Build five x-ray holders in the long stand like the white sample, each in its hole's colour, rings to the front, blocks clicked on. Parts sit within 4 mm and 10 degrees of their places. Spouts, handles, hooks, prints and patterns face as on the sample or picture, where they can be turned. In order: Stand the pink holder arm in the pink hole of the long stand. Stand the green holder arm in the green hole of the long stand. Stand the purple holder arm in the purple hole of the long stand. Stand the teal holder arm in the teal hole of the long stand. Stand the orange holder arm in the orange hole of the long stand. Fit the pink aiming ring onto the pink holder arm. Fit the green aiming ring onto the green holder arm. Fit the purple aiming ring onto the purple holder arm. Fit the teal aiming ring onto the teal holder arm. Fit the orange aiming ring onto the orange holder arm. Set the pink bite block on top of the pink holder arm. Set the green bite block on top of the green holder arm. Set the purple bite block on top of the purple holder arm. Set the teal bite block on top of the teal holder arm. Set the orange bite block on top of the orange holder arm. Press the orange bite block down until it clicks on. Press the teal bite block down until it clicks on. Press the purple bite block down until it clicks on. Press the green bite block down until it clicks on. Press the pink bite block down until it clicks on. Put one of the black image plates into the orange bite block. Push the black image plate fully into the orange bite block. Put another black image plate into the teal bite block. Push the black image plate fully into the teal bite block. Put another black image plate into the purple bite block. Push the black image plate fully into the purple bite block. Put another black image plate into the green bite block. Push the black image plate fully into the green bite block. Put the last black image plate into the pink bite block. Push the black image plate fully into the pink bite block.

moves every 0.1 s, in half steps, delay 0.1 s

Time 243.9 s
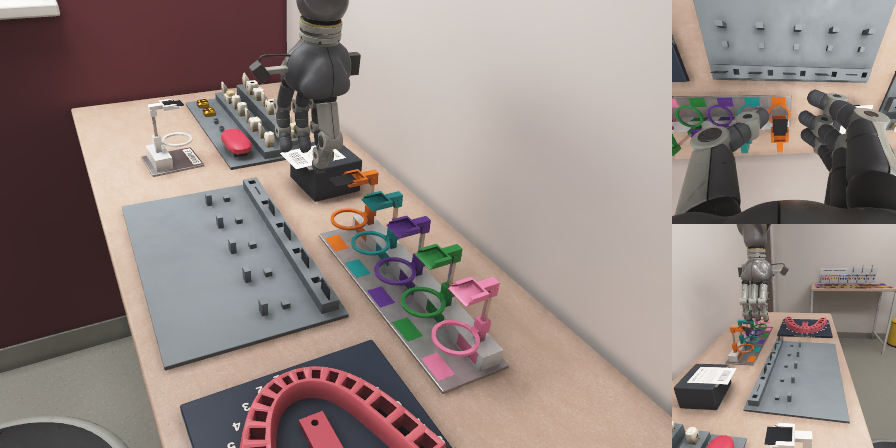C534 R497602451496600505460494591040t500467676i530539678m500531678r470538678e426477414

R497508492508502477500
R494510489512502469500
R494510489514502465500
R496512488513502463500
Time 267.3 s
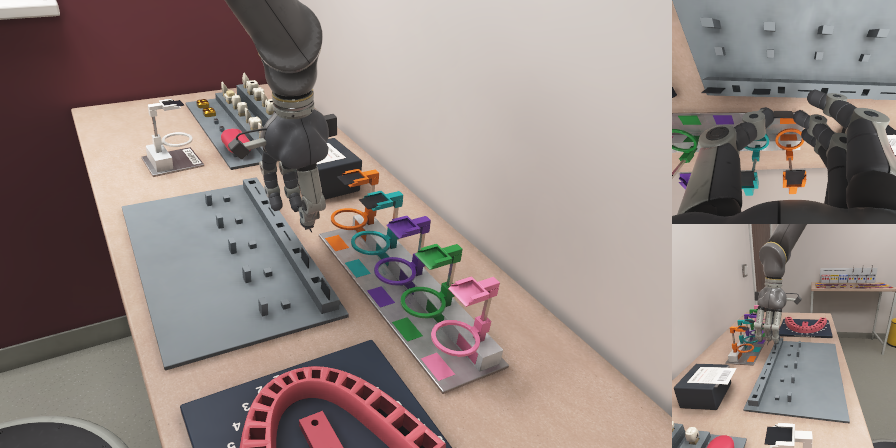C534 R494624442510599509458496591025t500474677i530539678m500523679r470538678e427479415

R518488464515498466500
R519490461516498468500
R519490461518500467500
R519490461517500465500
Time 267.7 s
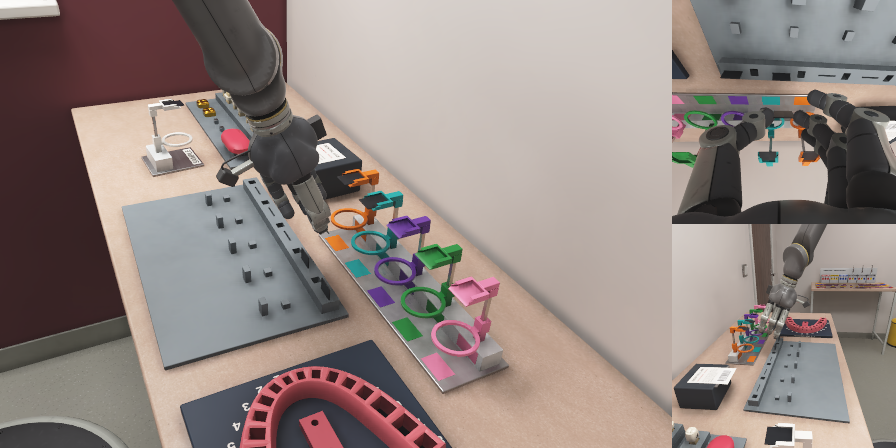C534 R498622435534592521456495590025t500474677i530539678m500523679r470538678e426475398

R518490464517498465500
R519490466517498465500e503540376
R521492465517498465500e501552377
R521492465517498465500e496562381
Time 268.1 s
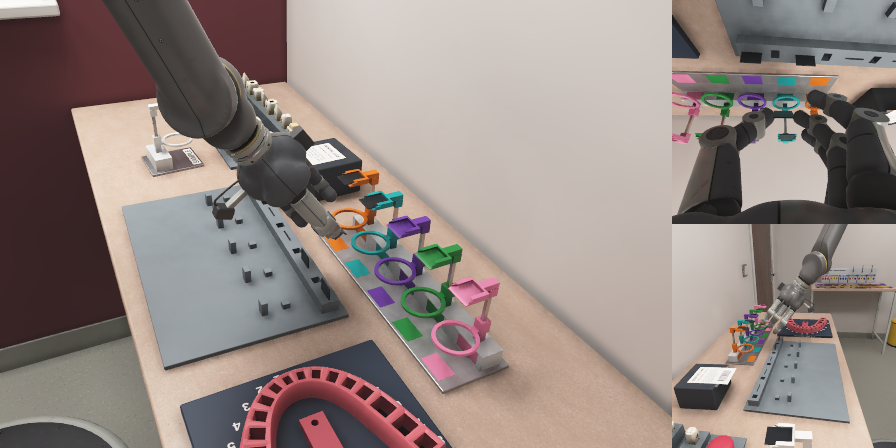C534 R503619427555577531455496589025t500474677i530539678m500523679r470538678e426480374

R519492466517498465500e493570386
R519492466517498465500e489578391
R519494466517498465500
R522494466517500465500
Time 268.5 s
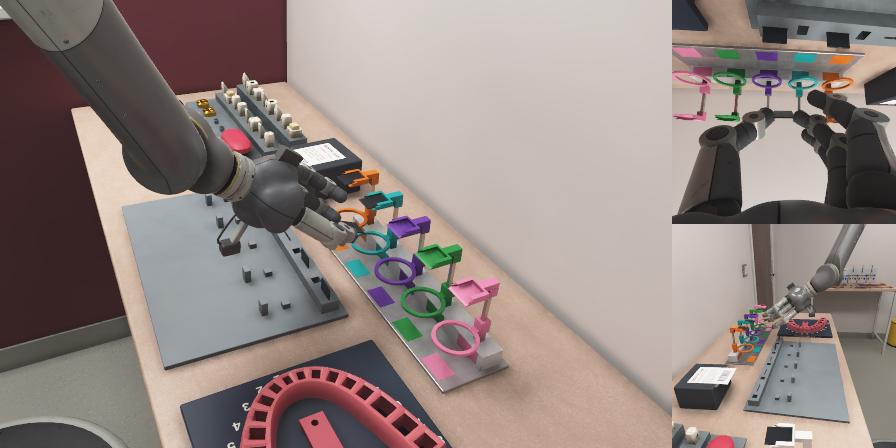C534 R507616419572557540453498588025t500474677i530539678m500523679r470538678e425493350

R527502480513500473500
R531508495510498483500
R527510503506498491500
R516506501502500493500
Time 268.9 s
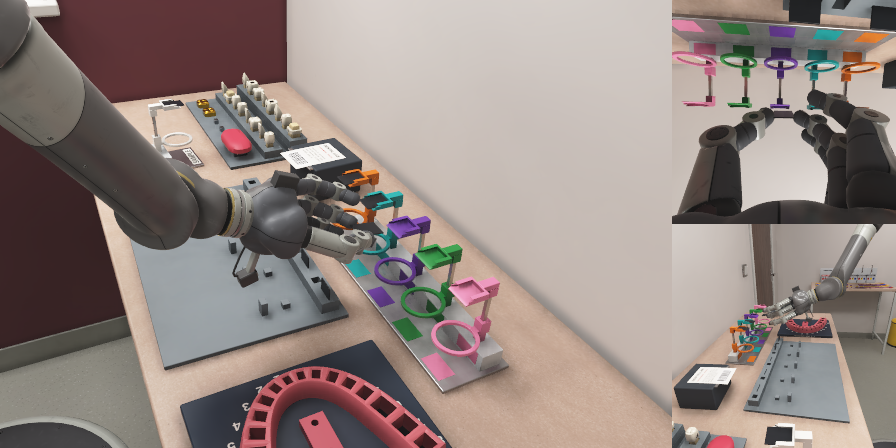C534 R513615415581538544453498588025t500474677i530539678m500523679r470538678e423509337

hold
hold
R506506501
R511510504501502502500
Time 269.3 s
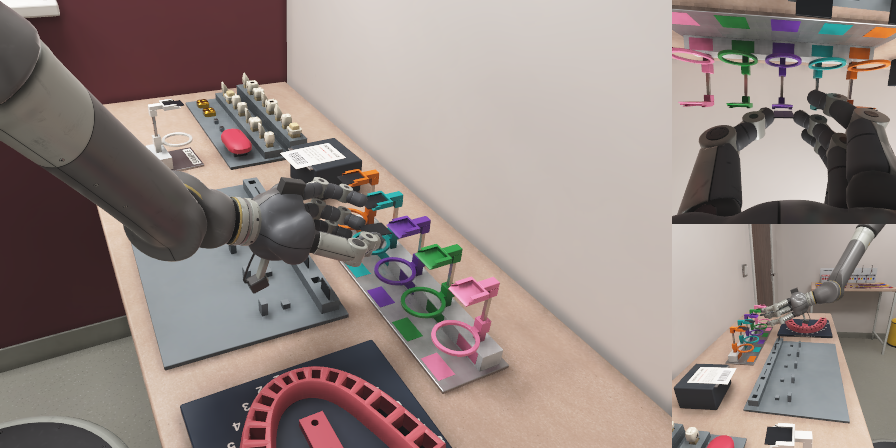C534 R515616415582535545453499588025t500474677i530539678m500523679r470538678e424512337

R515508506
R516504508
R516500508
R517500510e506508505
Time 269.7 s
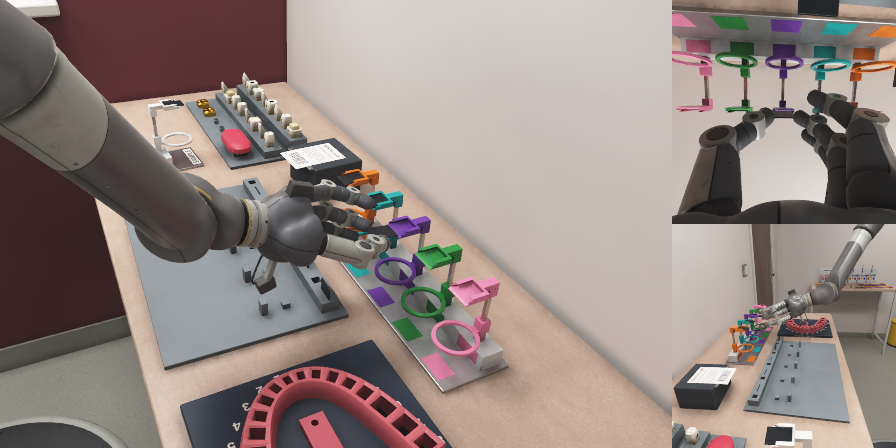C534 R519617416582535544453498588025t500474677i530539678m500523679r470538678e426514338

R519498508
R518498507
R519498508502500499500
R520500510
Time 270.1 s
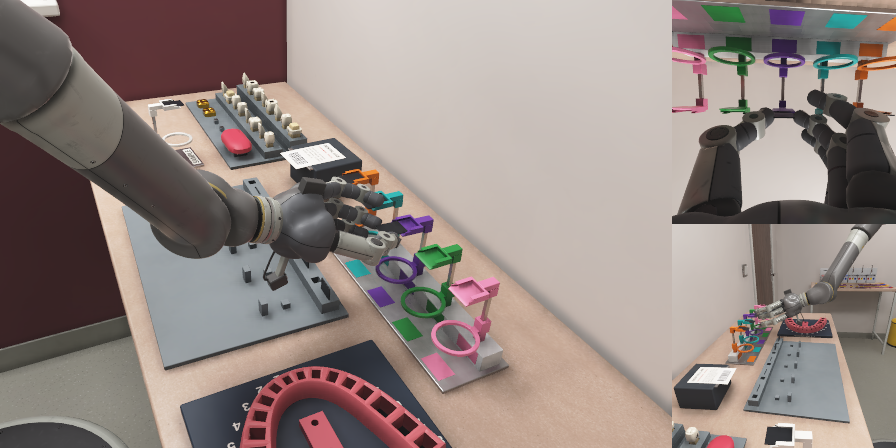C534 R522617418582535544453498588025t500475677i530539678m500523679r470538678e428515340

hold
R504500502
R500500500499500498500
hold
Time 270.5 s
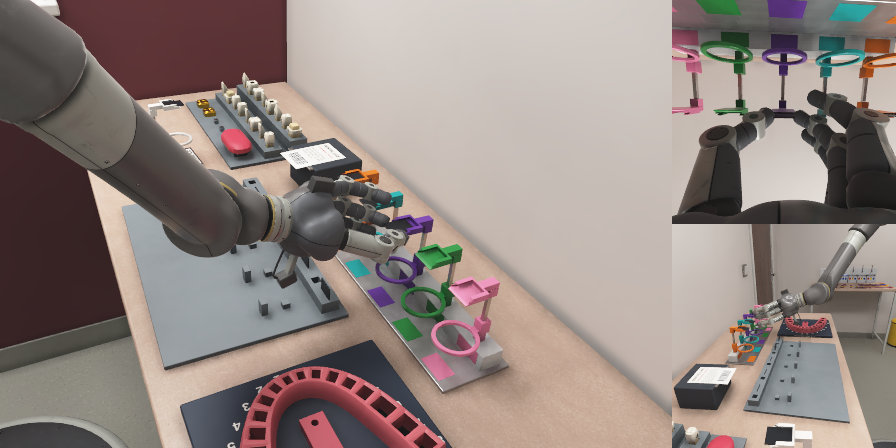C534 R525617419583534545453497588025t500475677i530539678m500523679r470538678e429516341

hold
Rt500491500m500508500
Rt500483499m500513500
Rt500477498m500515499
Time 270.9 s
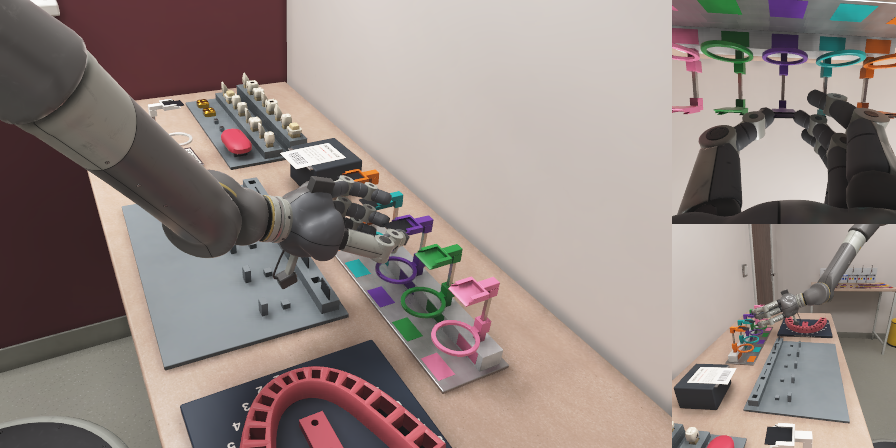C534 R525617419583534545453498588027t500474677i530539678m500524679r470538678e429516341

Rt500488499m500509500
Rt500501500m500499500
Rt500509500m500495500
Rt500510500
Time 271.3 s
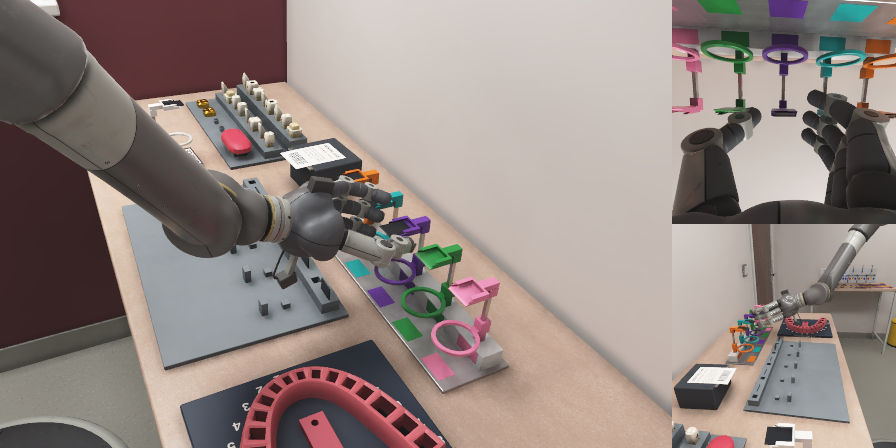C534 R525617419583534545453498588056t500457676i530539678m500536678r470538678e429516341

Rm500497500
hold
hold
R474502489503510490500
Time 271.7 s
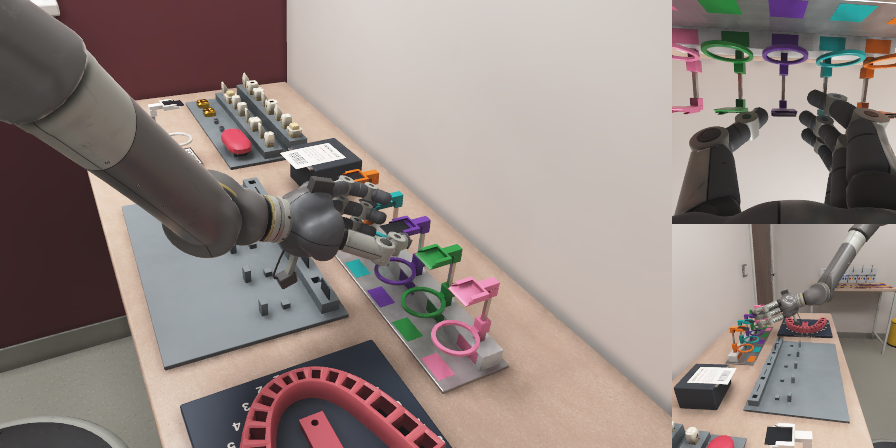C534 R525617419583534545453498588042t500466676i530539678m500531678r470538678e429516341

R452502476504520482500
R466502461502516486500
R497502455
R519502468
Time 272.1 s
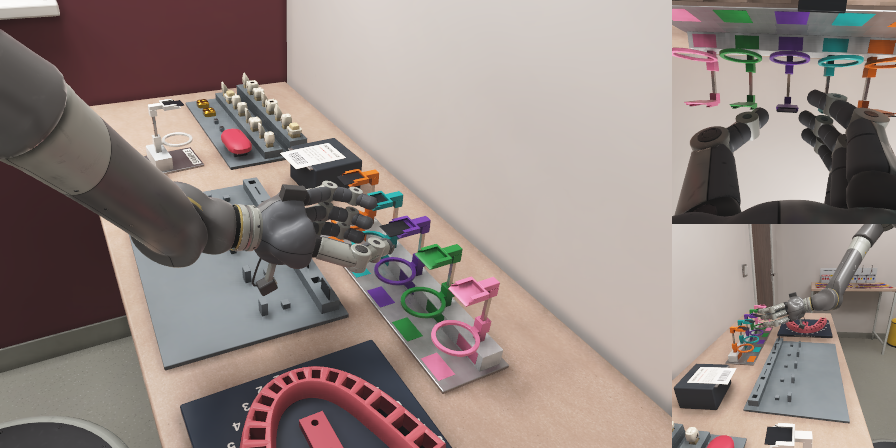C534 R519617416589527538461500592041t500467676i530539678m500531678r470539678e427521336

R526500488e499502498
R525500504
R522500509
hold
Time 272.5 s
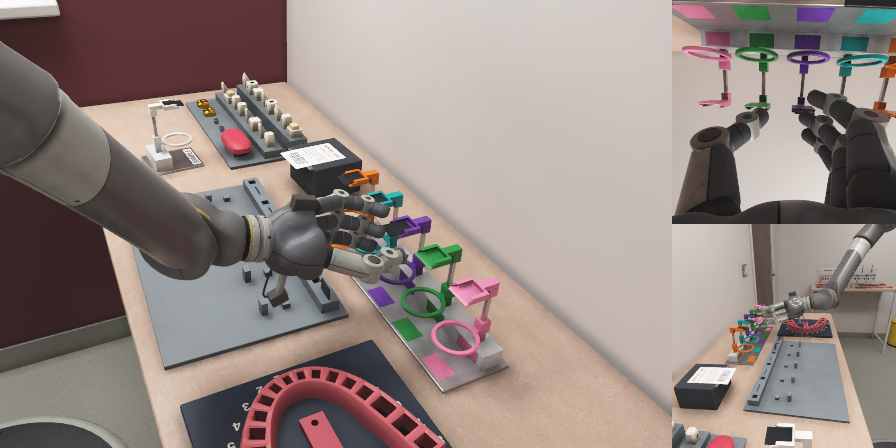C534 R524617410589526537462500592041t500467676i530539678m500531678r470538678e426522336

R504500502
hold
Rm500499499
R496498501
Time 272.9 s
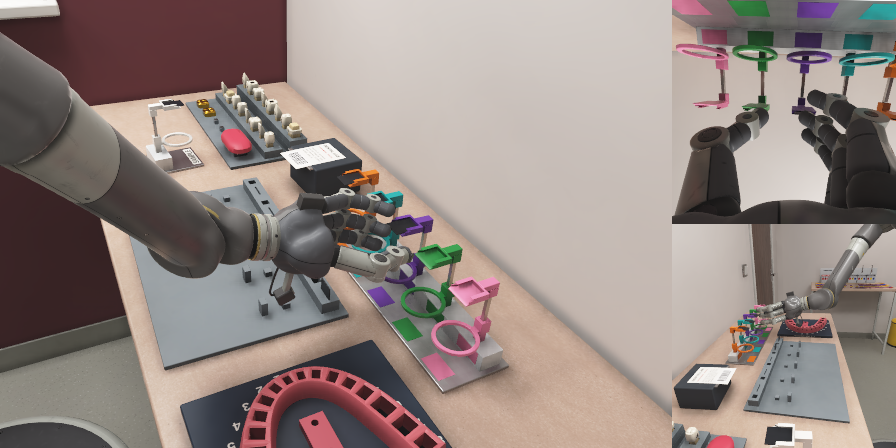C534 R525617411589526537462500593041t500467676i530539678m500531678r470539678e427522337

R472492493499500506500
R450488487496500511500m500501500
R456492495493500520500
R476502508487498530500m500501501
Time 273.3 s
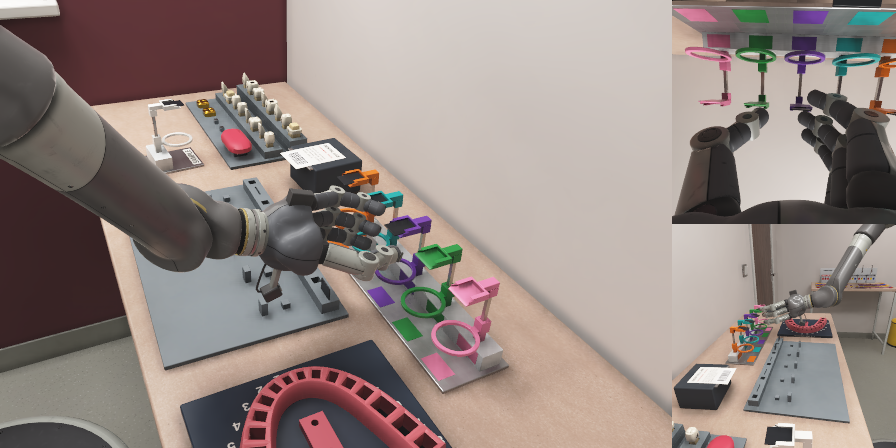C534 R519616410588530536462500593040t500467676i530539678m500530677r470538678e425516336

R489508518486498535500
R490506520486498535500
R488504517485498536500e507418577
R486504515485500536500
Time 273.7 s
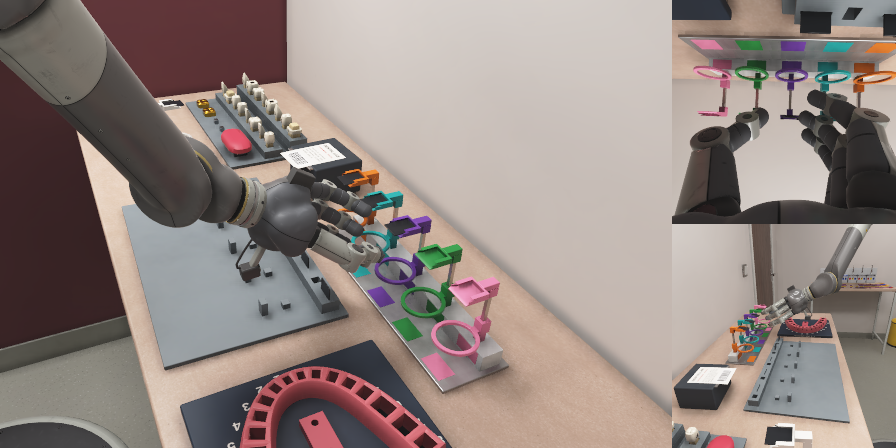C534 R515618413578553534461500592041t500467676i530539678m500531678r470539678e426498348

R488506517486500538500
R490506520487498537500
R490504517486498535500
R489506516485500536500
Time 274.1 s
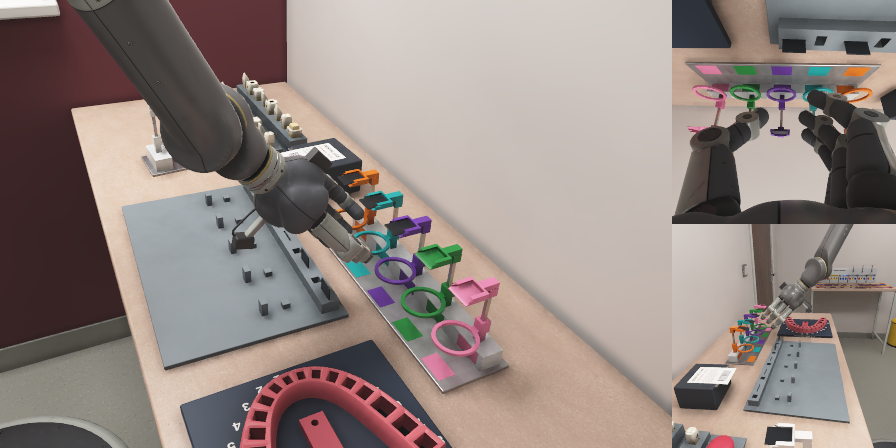C534 R512620416560575528460498592041t500467676i530539678m500531678r470539678e427484366

R490506517485500536500
R490506520485498536500
R490506517485498536500
R492508516485500534500
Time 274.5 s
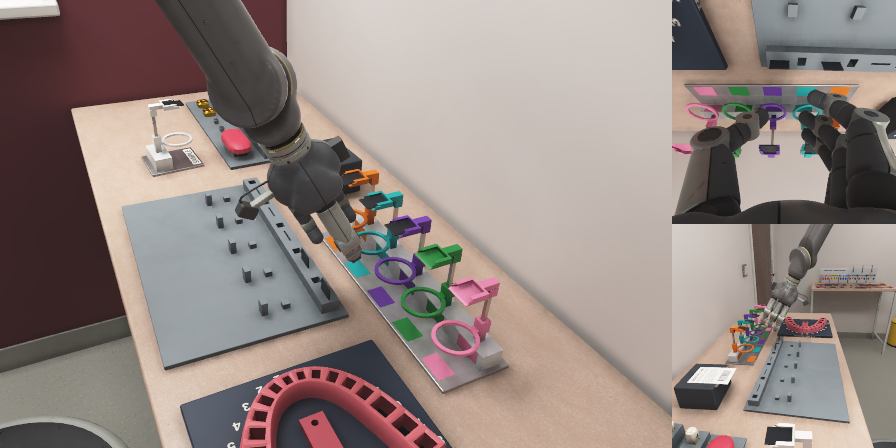C534 R508622420538591519459497591041t500467676i530539678m500531678r470539678e428478389

R490510517483500535500
R490510517485498536500
R490510517485498536500
R489512516485498536500
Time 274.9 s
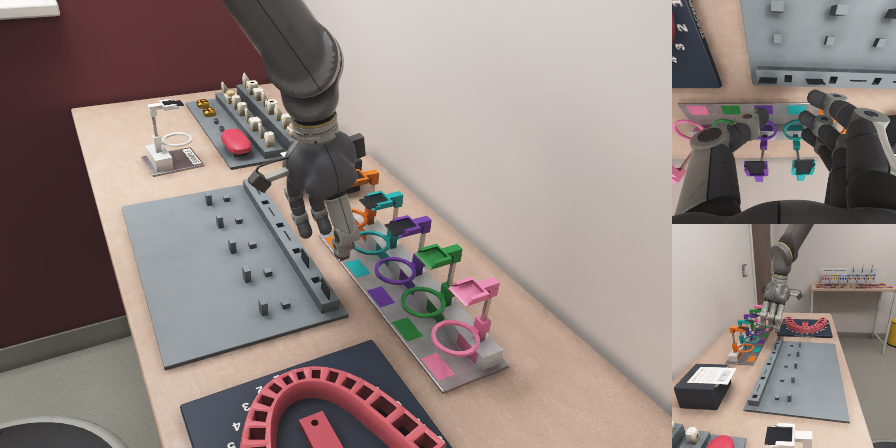C534 R506623424512599509459496591041t500467676i530539678m500531678r470539678e431482405

R485518521485498536500
R479524528485500534500
R467532537489500526500
R459534543494498515500
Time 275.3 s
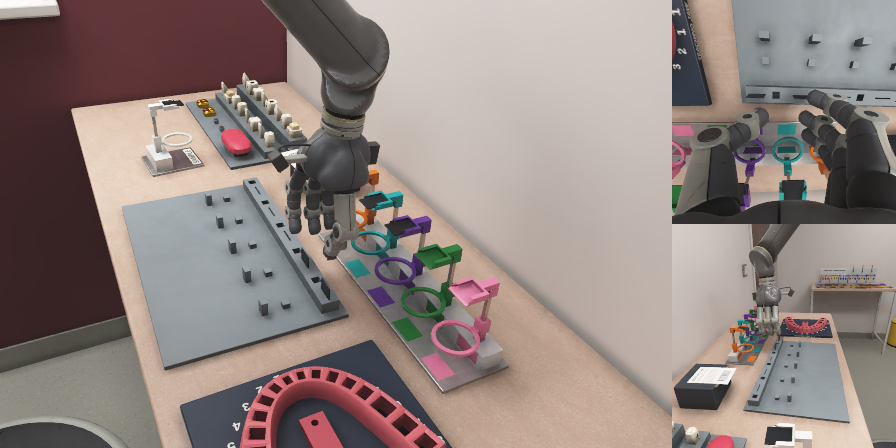C534 R502627428486599498459496591041t500467676i530539678m500531678r470538678e437494415

R471522529
hold
hold
hold
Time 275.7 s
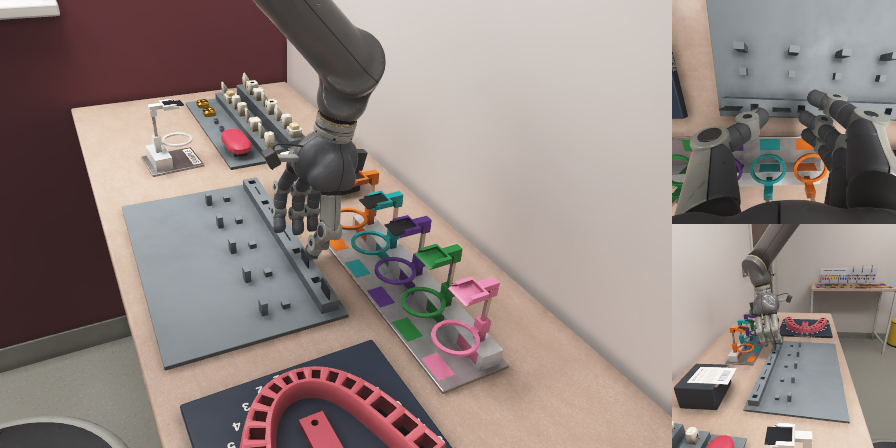C534 R496631434480598495459496591041t500467676i530539678m500531678r470539678e438498420

R500518500500502500500
R500534500e509524506
R500536497e509524506
R500528497e507518502
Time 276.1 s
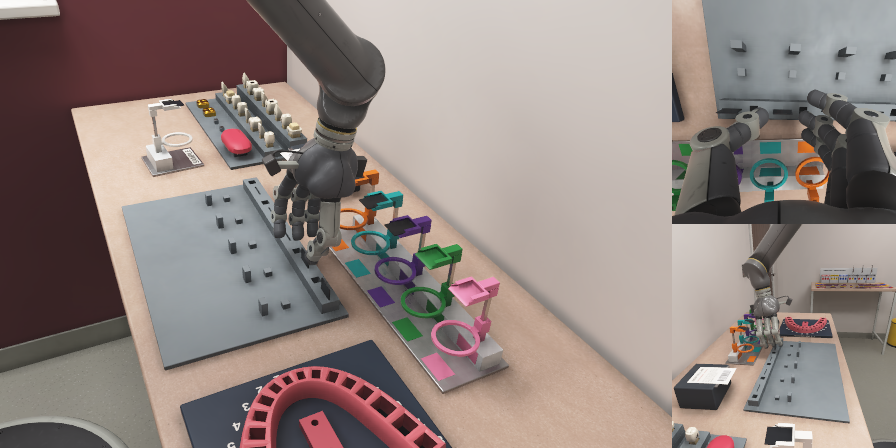C534 R496635434480598495459496591041t500467676i530539678m500531678r470539678e439501421

R499514498e504510502
R500504500
hold
hold
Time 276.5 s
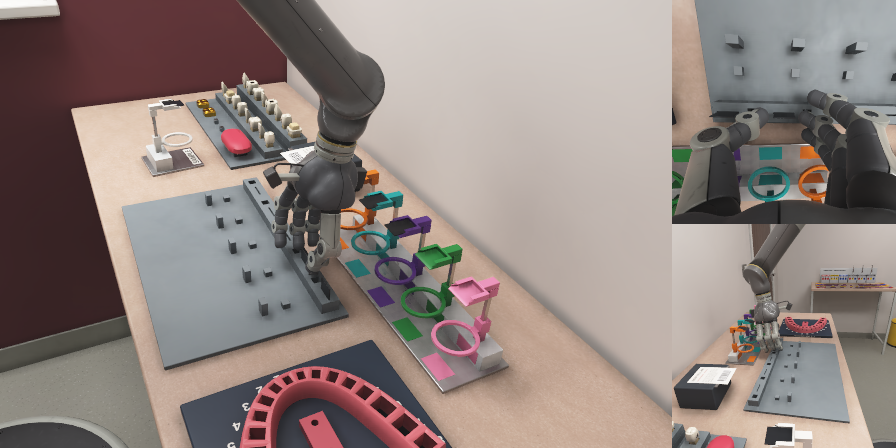C534 R496639434480598495459496591041t500467676i530539678m500531678r470539678e440503421

Rt500508500m500490500
hold
hold
Rt500504500
Rt500506500m500493499
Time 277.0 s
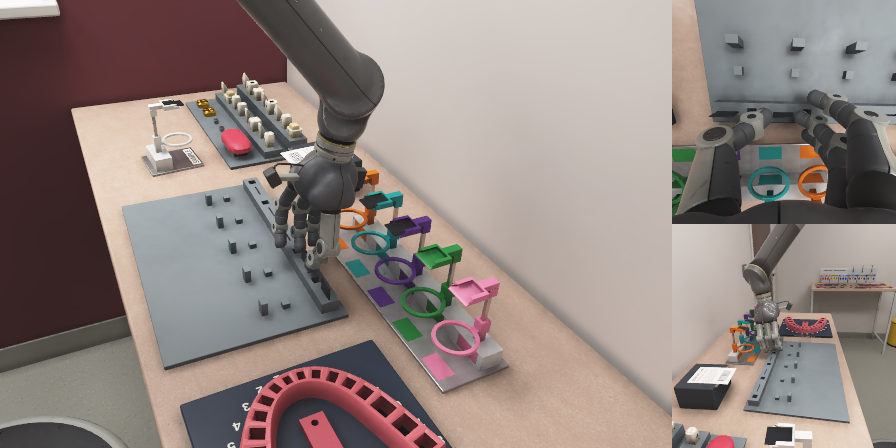C534 R496639434480598495459496591028t500473676i530539678m500524679r470539678e440503421

Rt500508500m500490498
Rt500510499m500487496
Rt500511499m500484495
Rt500511497m500482493
Rt500511496m500481492
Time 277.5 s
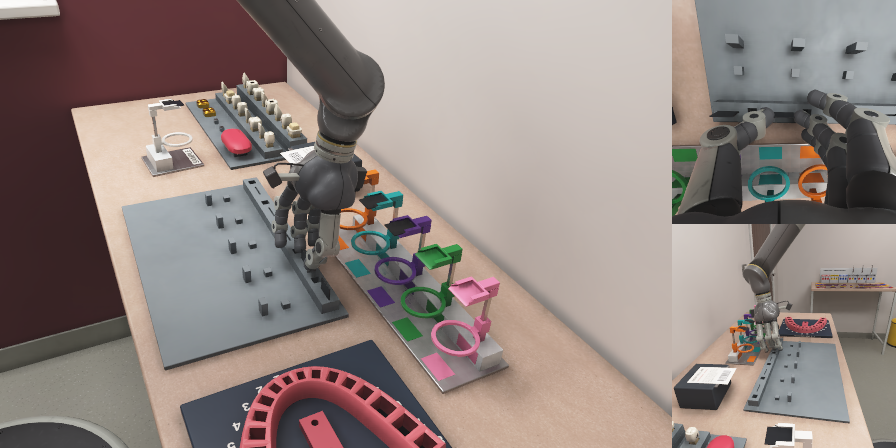C534 R496639434480598495459496591026t500475677i530539678m500524679r470539678e440503421

hold
hold
R500484500
R500464500
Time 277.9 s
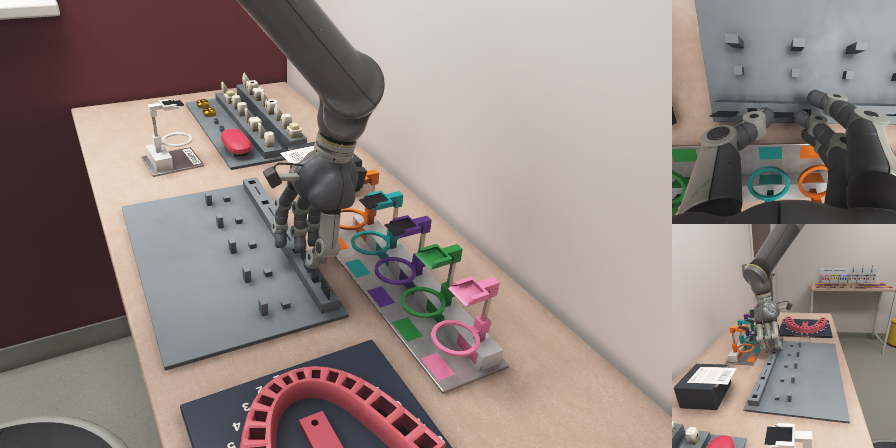C534 R496639434480598495459496591025t500475677i530539678m500523679r470539678e440503421

R499450498
R499446496502500499500
R508460487508500487500
R514480472511500474500
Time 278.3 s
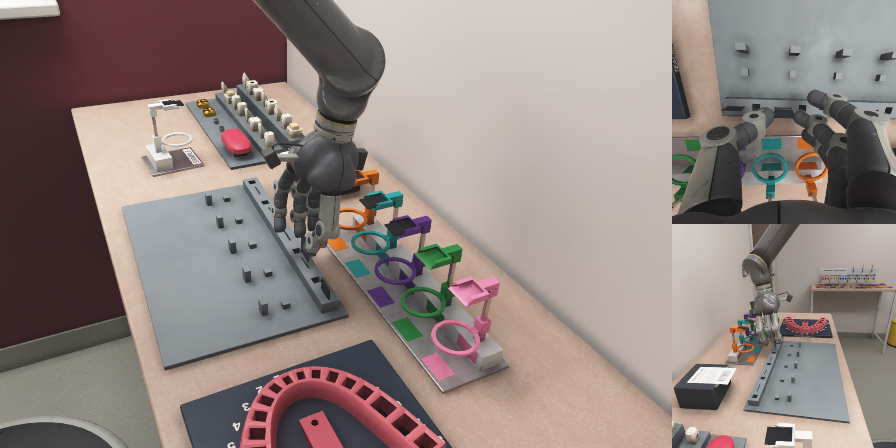C534 R496629434481598496459496591025t500475677i530539678m500523679r470539678e437496420

R515486464515500469500
R515486464516500468500
R518486464515498466500
R518488464517498465500
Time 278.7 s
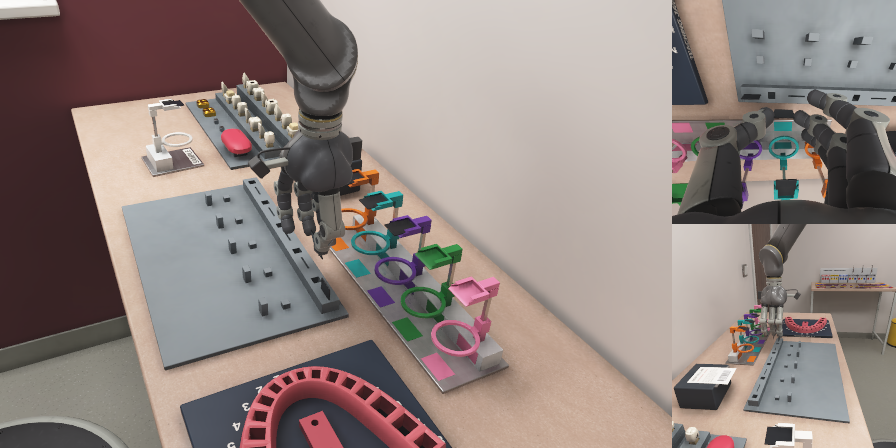C534 R499626428499600505458495591025t500475677i530539678m500523679r470539678e432485410

R517488465517500465500
R517490462515500466500
R515490466515498469500
R515490469515498469500
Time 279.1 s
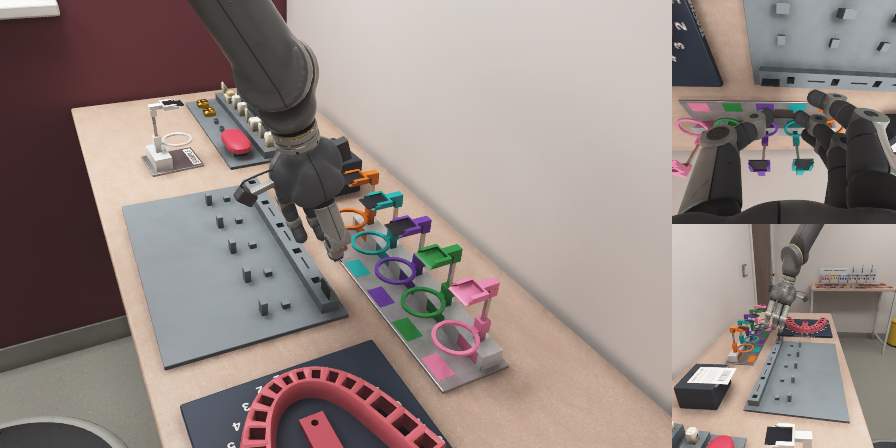C534 R504623419527595517456496590025t500475677i530539678m500523679r470539678e429478393

R515492469514500472500
R515492469514500472500
R517494470513498470500
R518492467515498469500
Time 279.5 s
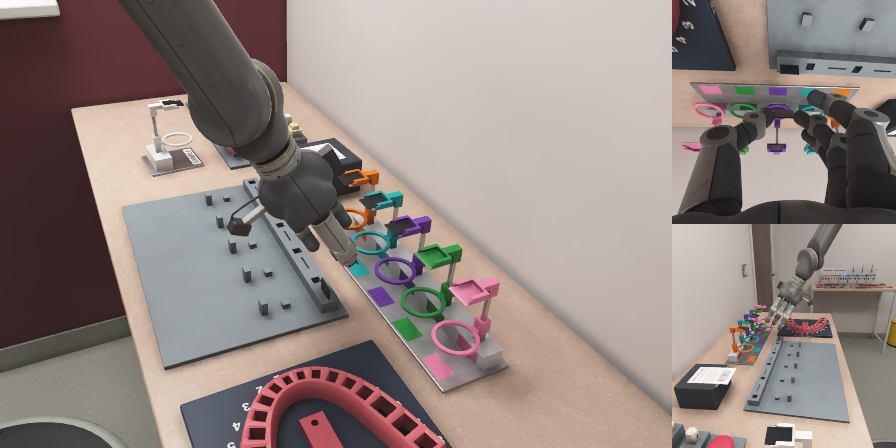C534 R508621413546585526455497589025t500475677i530539678m500523679r470539678e426481370

R518492467518498467500
R519492466518498464500
R519492466517498465500
R519492466517498465500e449610384
